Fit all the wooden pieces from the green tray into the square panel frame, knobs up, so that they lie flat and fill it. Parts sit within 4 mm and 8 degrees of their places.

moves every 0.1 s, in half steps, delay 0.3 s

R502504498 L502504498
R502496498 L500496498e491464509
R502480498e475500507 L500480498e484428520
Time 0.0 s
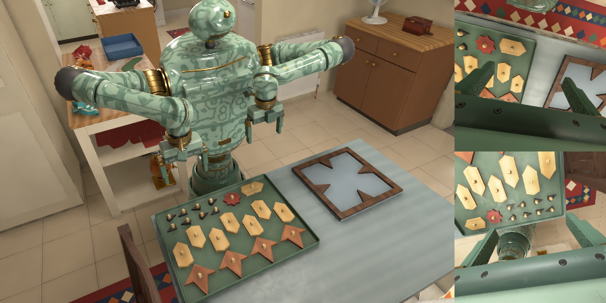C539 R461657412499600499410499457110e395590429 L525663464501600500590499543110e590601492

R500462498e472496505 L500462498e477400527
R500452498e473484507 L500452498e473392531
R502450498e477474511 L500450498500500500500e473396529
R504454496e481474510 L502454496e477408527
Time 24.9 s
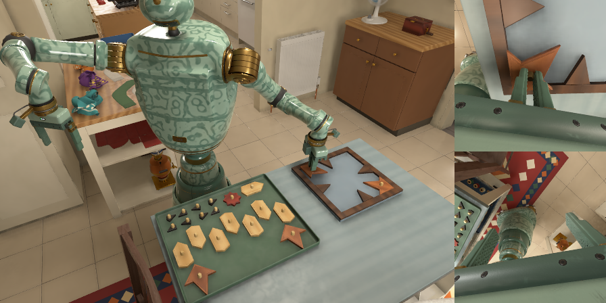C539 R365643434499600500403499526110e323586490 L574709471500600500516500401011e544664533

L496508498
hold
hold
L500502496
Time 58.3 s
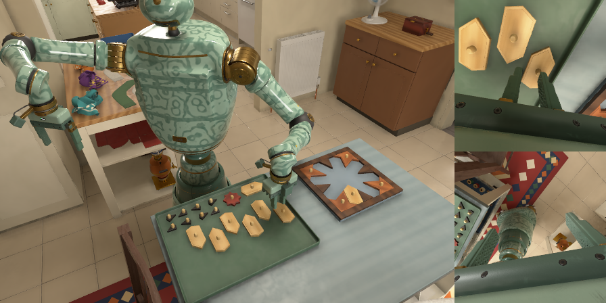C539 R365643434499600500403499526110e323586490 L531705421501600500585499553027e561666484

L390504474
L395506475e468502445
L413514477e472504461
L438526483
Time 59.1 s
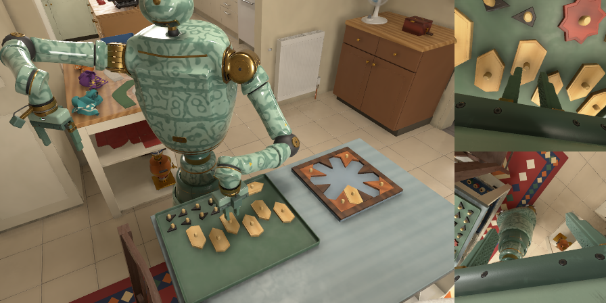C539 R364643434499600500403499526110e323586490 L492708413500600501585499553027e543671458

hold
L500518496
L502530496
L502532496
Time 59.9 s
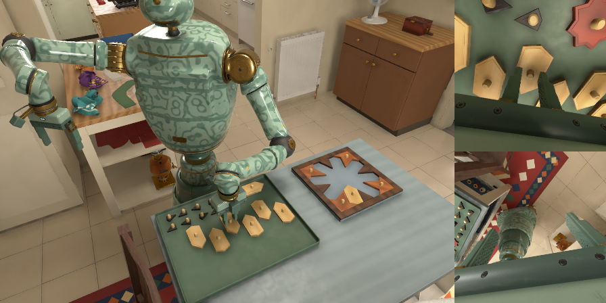C539 R365643434499600500403499526110e323586490 L492713413500600501585500553027e540674460

L500504498500500500473
hold
hold
hold
L500500496
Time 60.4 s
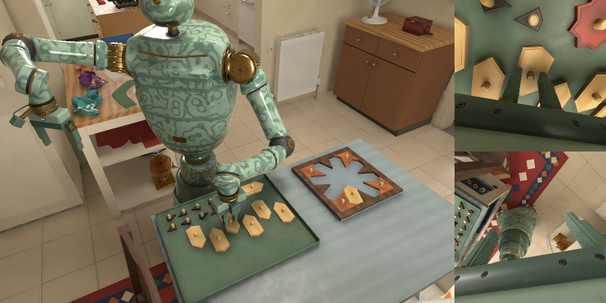C539 R365643434499600500403499526110e323586490 L492714413500600500585500553027e539675461

L500484496e519492506
L504464498e530482497
L523452512500502500500e557468502
L549452527e585456519
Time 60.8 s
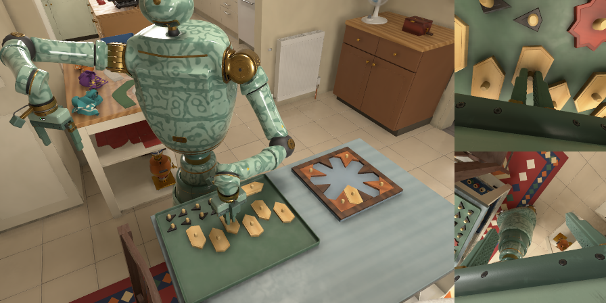C539 R365643434499600500403499526110e323586490 L492714413500600500585500553011e540674461

L575470544502506500500e596456554
L592488552502508500500e596458584
L599500558502510500500e590460609
L599504558500510498500e576460620
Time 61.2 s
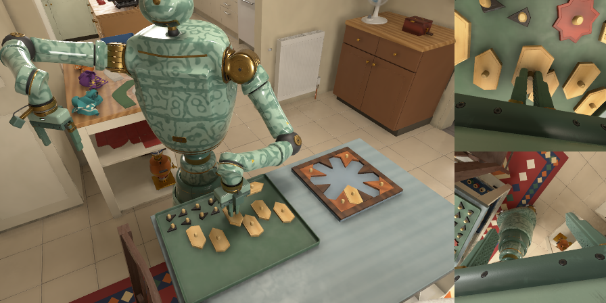C539 R364643434499600500403499526110e323586490 L497705416500600500585501552011e547670460

L599504558500512498500e559464630
L601504557502512498500e537470639
L601504559502510498500e514476645
L603504559502510496500e494482646
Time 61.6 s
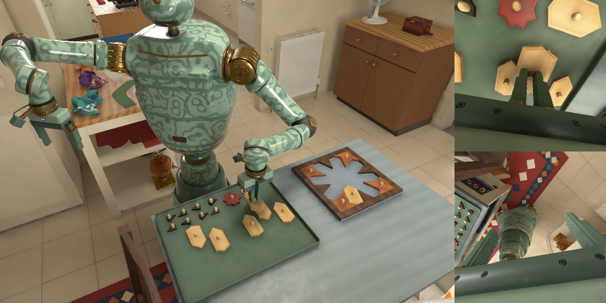C539 R365643434499600500403499526110e323586490 L516703428498600500589502546011e562663478

L603504561502510496500e477486641
L603504561502510496500e464488631
L601504561502510496500e457490619
L601504561502510496500e453490606
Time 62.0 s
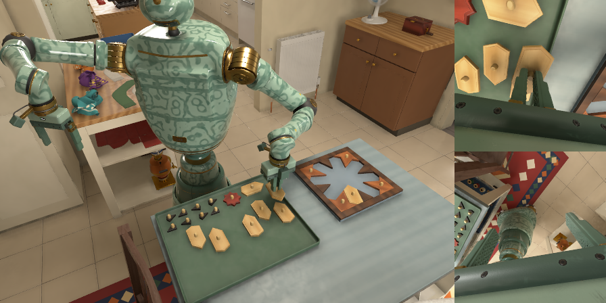C539 R365643434499600500403499526110e323586490 L536703440498600500592502539011e566660502

L601502561502510498500e452492590
L601502561502510498500e452494576
L601504561502510498500e457496563
L602504563502510498500e461496551
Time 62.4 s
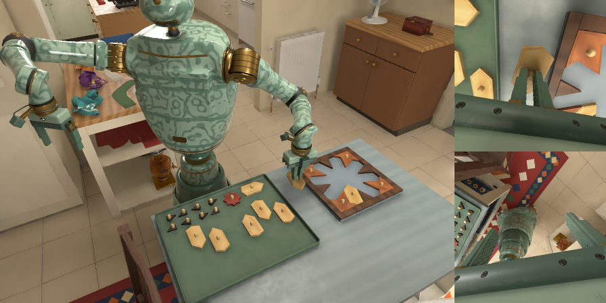C539 R365643434499600500403499526110e323586490 L557703453499600500595501532011e560658522

L599502562500510498500e468496540
L599502562500510498500e477498529
L595506560502510500500e484500518
L587508555502510500500e489502509
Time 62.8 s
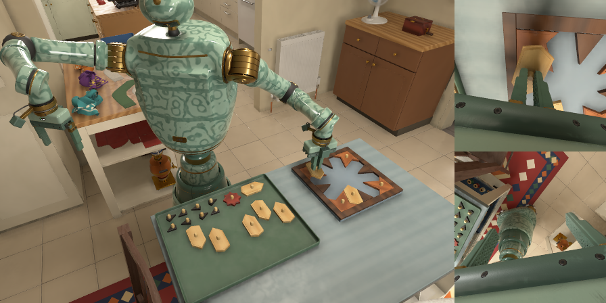C539 R365643434499600500403499526110e323586490 L577703465499600500597501525011e554657531

L565516541502508498500
L543522527
L522518514
hold
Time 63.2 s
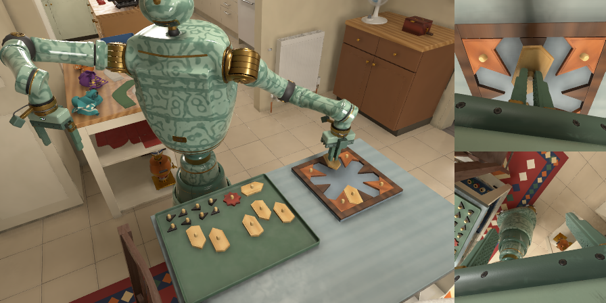C539 R365643434499600500403499526110e323586490 L596703477498600499598502517011e553657532

hold
L500502498
L500504498
L502512498
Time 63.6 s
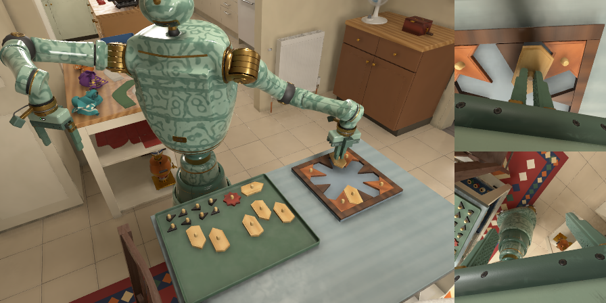C539 R365643434499600500403499526110e323586490 L602706481499600500599501516011e553659531

L500522498
L500524498
L500520498
L500518496
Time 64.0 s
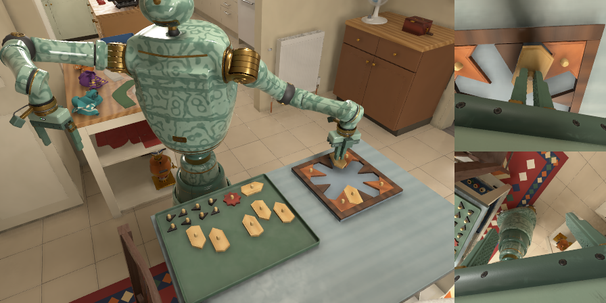C539 R365643434499600500403499526110e323586490 L603707481499600500599501516011e552659531

L498518498
L498514500e484510504
hold
L500504498
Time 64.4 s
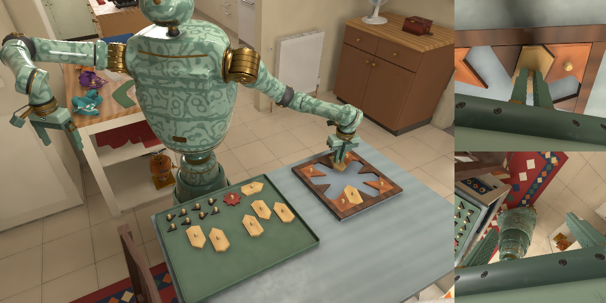C539 R365643434499600500403499526110e323586490 L603712481499600500599501516011e551661529

hold
hold
L500502498500500500513
hold
hold
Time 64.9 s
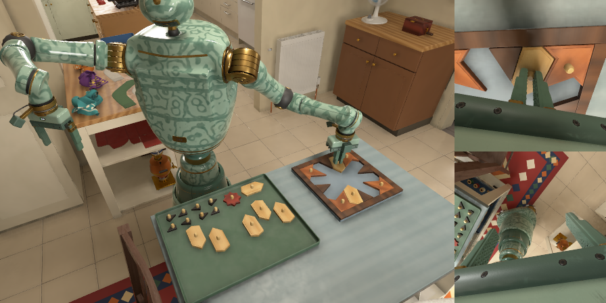C539 R364643434499600500403499526110e323586490 L603713482499600500599501516011e550663529

hold
L498492496
L493472495
L476462485
L446468466500498500500
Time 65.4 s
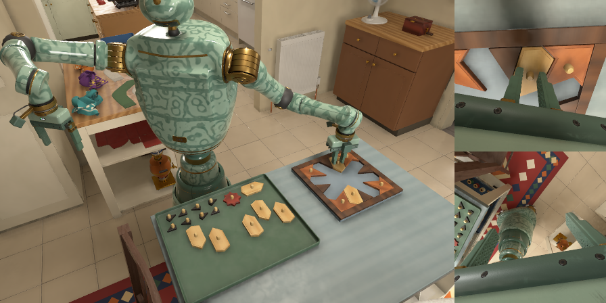C539 R365643434499600500403499526110e323586490 L603713482499600500599501516024e550663529

L420482448500496500503
L405494438500494502500e485502514
L398502437500494502500e487506507
L396504435500494502500e490506503
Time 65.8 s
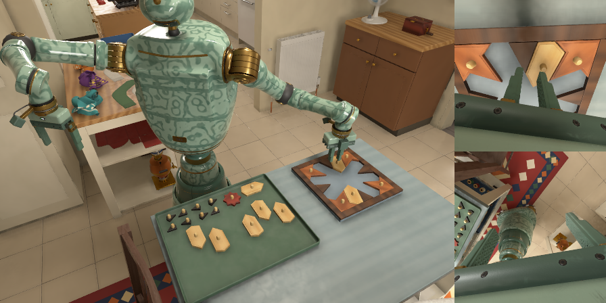C539 R365643434499600500403499526110e323586490 L595706477500600500599500517024e551659532

L396504435e498504496
L396504433498496502500e503506490
L394504433498494502500e510506481
L394502433500494502500e515508470
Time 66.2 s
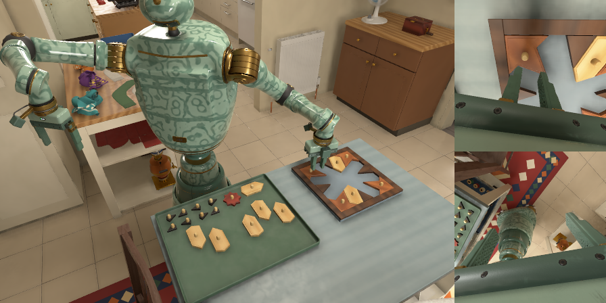C539 R365643434499600500403499526110e323586490 L575705465500600500598500521027e551660531

L394502433500494502500e518508458
L394504433498494504500e520508447
L392504431498494504500e521510435
L392502431500494504500e518512424
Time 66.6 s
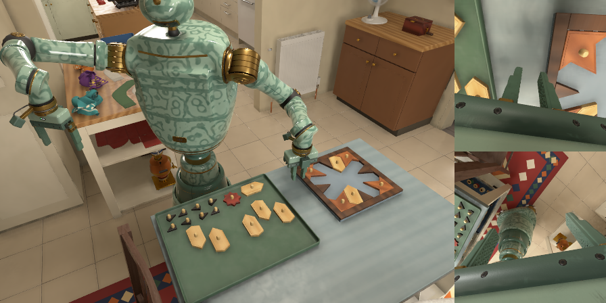C539 R365643434499600500403499526110e323586490 L554705453501600500597499524027e556661523

L392502433e509512413
L390502434500496504500e498516408
L390502434498494502500e488516405
L392502435498494502500e474518406
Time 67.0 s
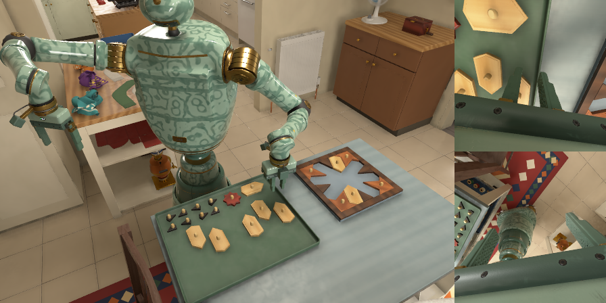C539 R365643434499600500403499526110e323586490 L533705440500600501596500529027e562664504

L392502435500494502500e460520408
L392502435500494504500
L392502433e450506411
L392504435498496502500
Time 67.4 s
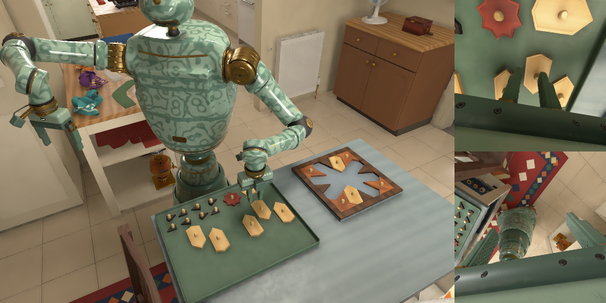C539 R365643434499600500403499526110e323586490 L511705428501600500595499532027e559667480

L394504435498494502500e437498422
L394504435500494502500e434494429
L398504437500494502500e425494440
L401504438498494502500e418498453
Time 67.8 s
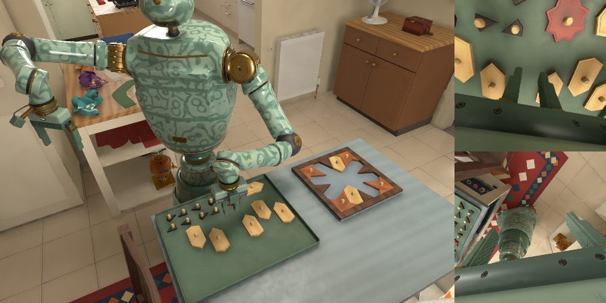C539 R365643434499600500403499526110e323586490 L490705415500600501593499536027e545670458

L415512445498494502500e428502472
L437524459498496500500e447508490
L463528474
L482518486
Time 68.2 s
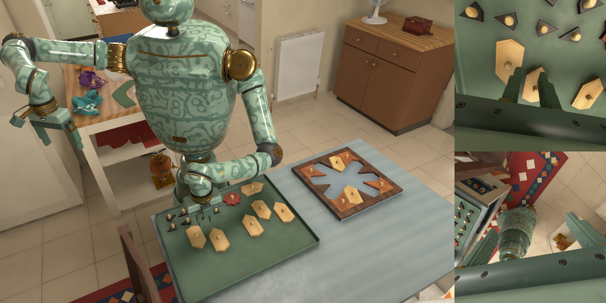C539 R365643434499600500403499526110e323586490 L470705404500600501592500540027e526670444

L495508490
hold
hold
L499506494500498500500
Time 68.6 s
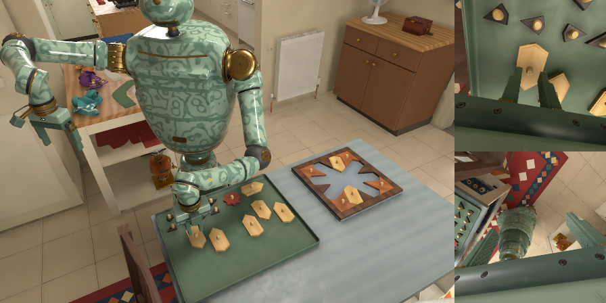C539 R365643434499600500403499526110e323586490 L463709400500600501591499541027e516671442

L499508494
L499518494
L499530494
L497532494
L500526496
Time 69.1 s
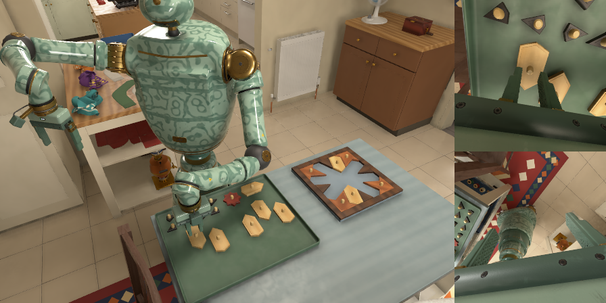C539 R364643434499600500403499526110e323586490 L463709400500600501591500542027e516671442

L500516496
hold
hold
L498506496500500500473
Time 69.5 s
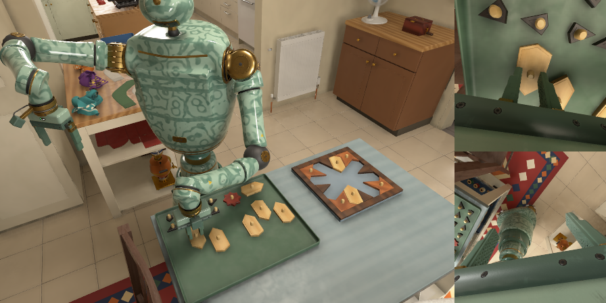C539 R364643434499600500403499526110e323586490 L463714399500600501591500542027e515672444

hold
hold
hold
L500502496
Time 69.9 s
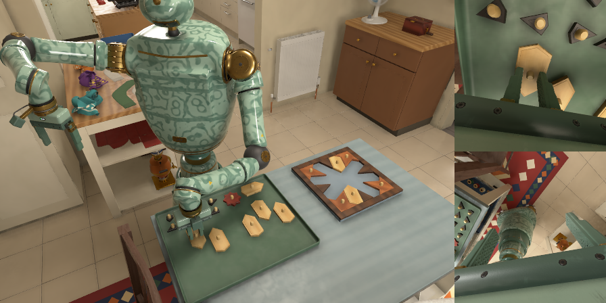C539 R364643434499600500403499526110e323586490 L463714399500600501591500542012e515672444

L500484496
L504464498
L525452509500498500500
L551454527e592472496
L577472544502494500500e620470515
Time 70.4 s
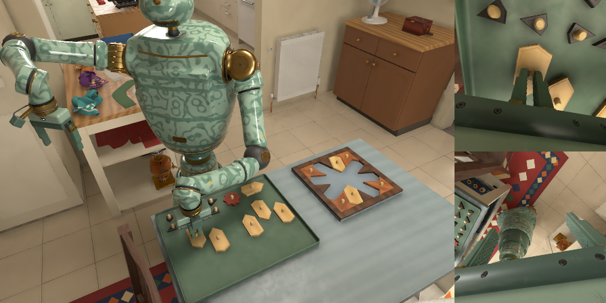C539 R364643434499600500403499526110e323586490 L463713399500600500591500542011e516672443

L594492554502492500500e627476538
L601504557502490500500e625480559
L601504559502490500500e622474569
L601504559502490500500e619464577
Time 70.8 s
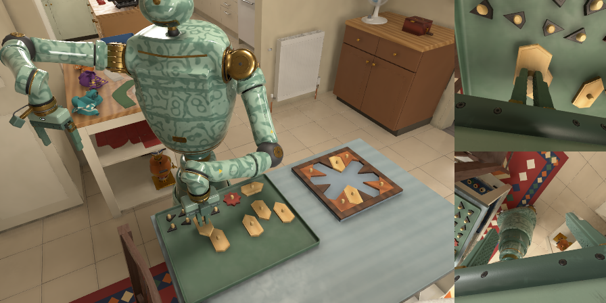C539 R364643434499600500403499526110e323586490 L473703405500600499590501543011e529668443

L601504559502492500500e616452584
L603506557502492500500e611440592
L603504557502490500500e602434602
L599504556502490500500e588428609
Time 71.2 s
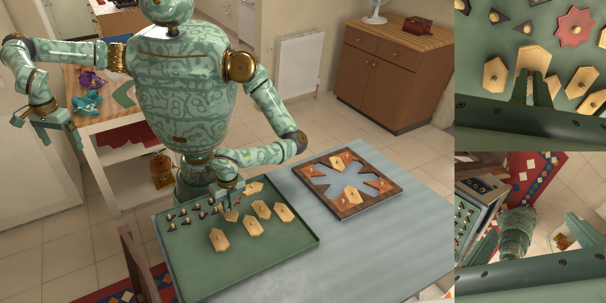C539 R364643434499600500403499526110e323586490 L494703418499600499587501550011e551664455

L594502554502492498500e569438619
L596502554500492498500e547448636
L601504555500490498500e525464654
L605504557502490496500e500478665
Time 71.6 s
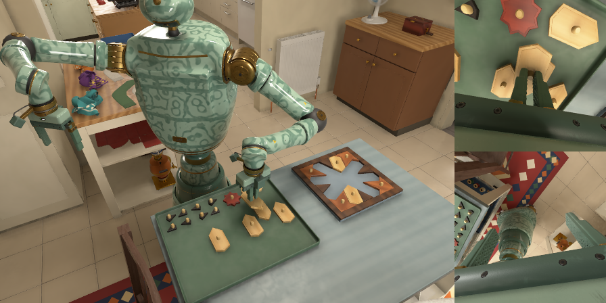C539 R365643434499600500403499526110e323586490 L514703430498600500583502555011e570654474

L607504559501490494500
L605504561502490496500
L605502561502490496500e445498645
L605502561502490496500e426518629
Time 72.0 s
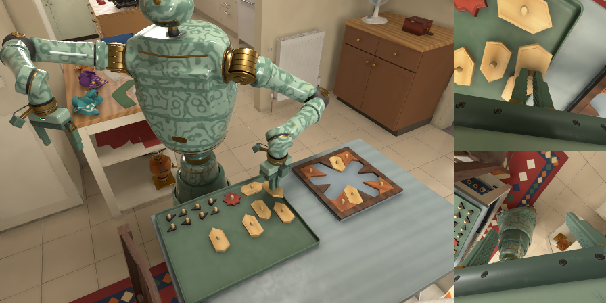C539 R365643434499600500403499526110e323586490 L534703442497600500580503560011e575647500

L605504563502490496500e413530610
L602506563502490498500e423522589
L600506564502490498500e441504571
L597506560502490500500e456496555
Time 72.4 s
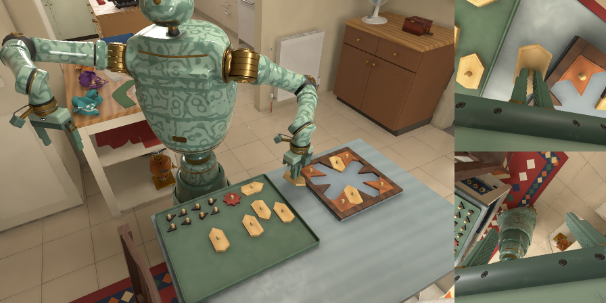C539 R365643434499600500403499526110e323586490 L556703455498600499576502565011e567647524

L590506554502490500500e464496542
L571514543502492498500
L547522529
L526520513
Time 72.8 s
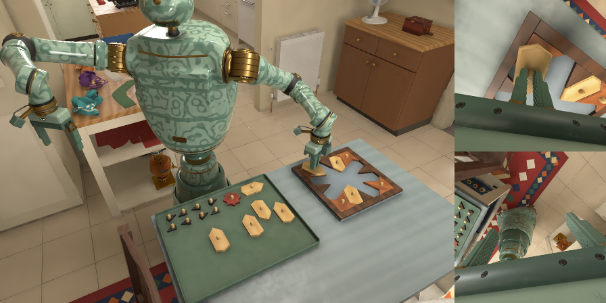C539 R365643434499600500403499526110e323586490 L576703467498600499571502570011e558650535

hold
hold
L498502498
hold
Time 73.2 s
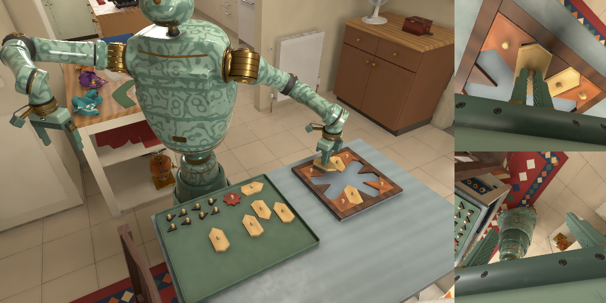C539 R365643434499600500403499526110e323586490 L587706474499600500569501573011e555651536

hold
L500500496
hold
hold
L500502498
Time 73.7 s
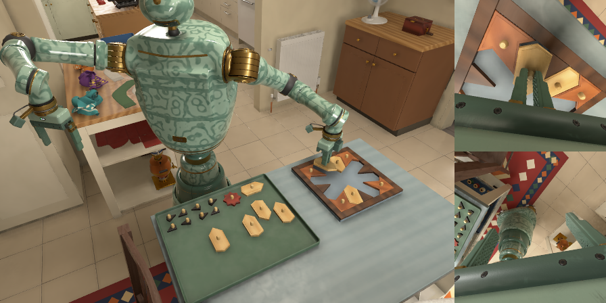C539 R365643434499600500403499526110e323586490 L587706474499600500568501573011e555651537

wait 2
L500512496
L500522496
L500526496
L500522498
L498520498
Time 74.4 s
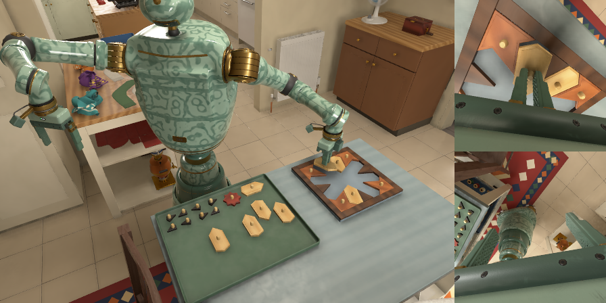C539 R365643434499600500403499526110e323586490 L588706474499600500569501573011e555651536

L498518498
L498514498e479510510
L498508498
hold
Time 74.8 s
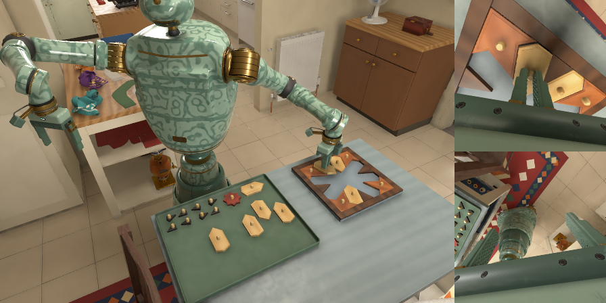C539 R365643434499600500403499526110e323586490 L588710474499600500569501573011e553654535

hold
L500502498500500502513
hold
hold
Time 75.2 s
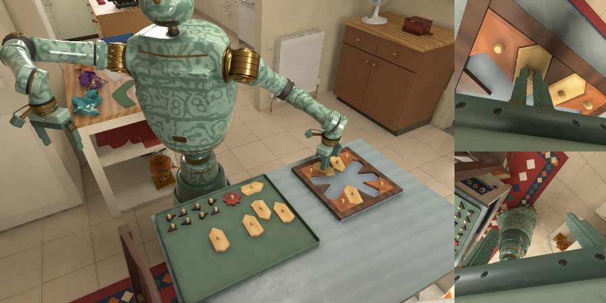C539 R365643434499600500403499526110e323586490 L587713474499600500568501573011e552656535

hold
L498500496
L498482496
L491466491
L467464473
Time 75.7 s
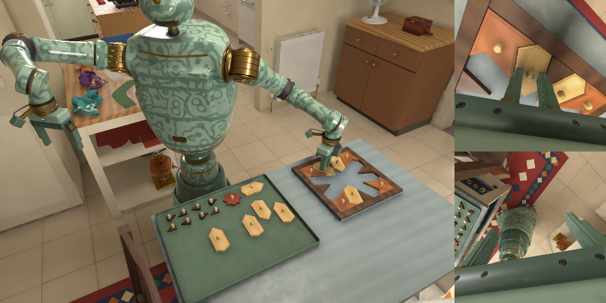C539 R365643434499600500403499526110e323586490 L587712474498600500568501573024e552655535

L441474454500500500503e505488508
L421488440e506500495
L412498431e510504485
L408502430e514506476
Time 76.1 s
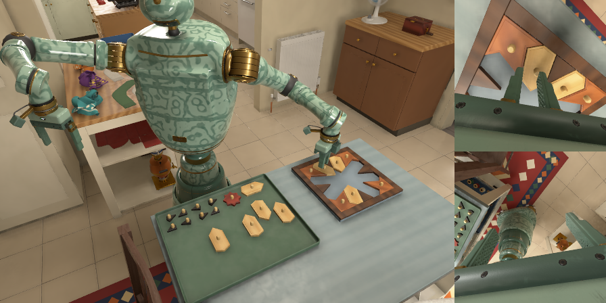C539 R365643434499600500403499526110e323586490 L583706471499600500568501573024e555652536

L406504430
L406504430
L406504428
L405504426e521512437
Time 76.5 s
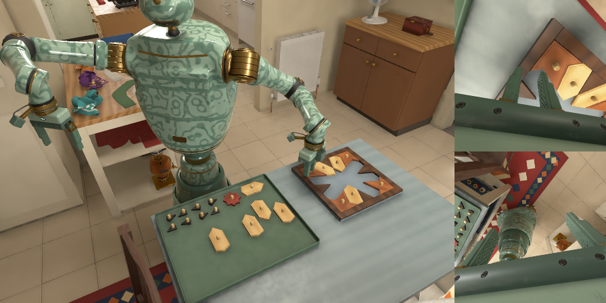C539 R365643434499600500403499526110e323586490 L565705459499600500568500573027e560652529

L403504426e518514428
L401504426e515512418
L404504428e511510412
L408504432e501512413
